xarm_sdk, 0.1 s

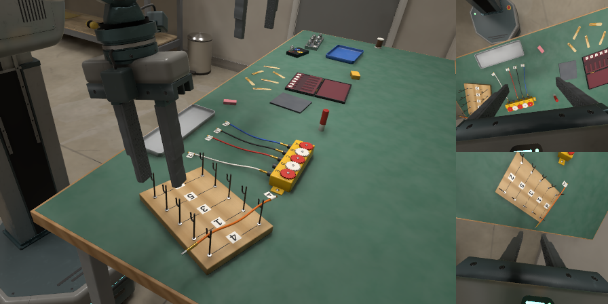R 728 -118 1038, 23 0 -97, 95 24 22, 48. L 557 378 1121, 0 0 -100, 0 100 0, 128. Camera 1014 -377 1344, -46 68 -57, 80 60 7
right.set_servo_cartesian([727.7, -118.3, 1037.7, 167.1, 3.4, 103.2])
right.set_gripper_position(318)
left.set_servo_cartesian([556.7, 377.8, 1120.8, -179.9, -0.1, -179.9])
left.set_gripper_position(850)

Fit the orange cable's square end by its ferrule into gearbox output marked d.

right.set_servo_cartesian([739.6, -107.6, 1016.6, 164.6, 2.0, 90.6])
right.set_gripper_position(272)
left.set_servo_cartesian([556.8, 378.1, 1120.6, -179.9, -0.1, -179.9])
